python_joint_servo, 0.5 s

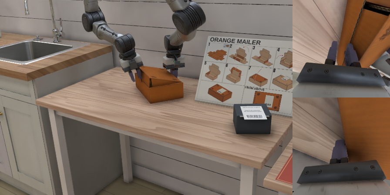R joints 22 31 -82 92 29 -67 -4, 285 -134 839, 0 0 -100, -96 27 0, 0. L joints 2 7 -90 91 -11 -80 -15, 100 -80 866, 23 -7 -97, 93 -27 24, 24. Torso joints 618. Base. Camera -692 -1498 1395, 48 80 -36, 85 -53 -6
right.servo_j([0.387, 0.537, -1.429, 1.599, 0.498, -1.168, -0.069])
right.gripper.move(0.000)
left.servo_j([0.043, 0.129, -1.568, 1.587, -0.191, -1.395, -0.260])
left.gripper.move(0.024)
torso.move(0.618)
base.move(0.000, 0.000, 0.000)

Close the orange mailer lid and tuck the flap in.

right.servo_j([0.403, 0.607, -1.418, 1.702, 0.525, -1.208, -0.075])
right.gripper.move(0.024)
left.servo_j([0.060, 0.133, -1.543, 1.766, -0.119, -1.578, -0.308])
